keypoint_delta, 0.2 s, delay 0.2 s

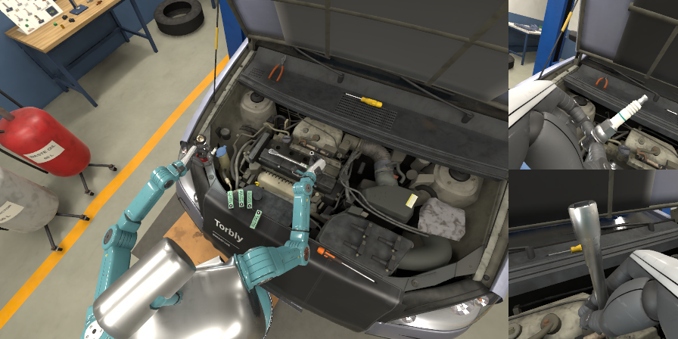R 236 1061 645, -4 46 88, 92 -33 22, 0, tips 12 43 124, 19 50 125, 6 45 62. L -225 838 524, 87 46 14, 13 6 -99, 2, tips 18 -34 106, 19 -57 107, 7 -45 63. Base. Camera 2006, -6 88 48, 100 7 0

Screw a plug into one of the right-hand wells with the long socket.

R497500504498501498498501498t504508498i500494498m500499502 L500500500500499504501500495t501494497i501505498m500500500 B500500500
